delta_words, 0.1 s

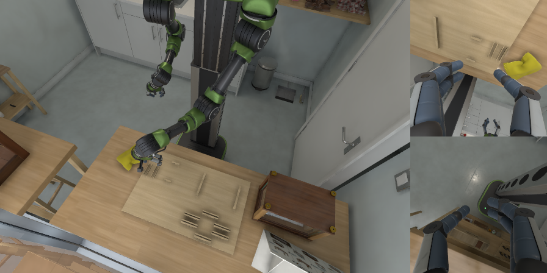R -258 1063 1023, 0 93 36, 97 -9 23, 31, tips 0 -25 145, 12 24 146, -12 24 147. L -204 963 477, 19 97 15, -98 17 13, 55, tips 0 37 146, 12 -35 146, -12 -35 147. Base. Camera 2038, 5 83 55, 100 -6 0

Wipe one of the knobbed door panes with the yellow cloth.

R down 12 near 1t500500500i500500500m500500500 L right 1 down 13 near 1 open 1t500500500i500500500m500500500 B500500500
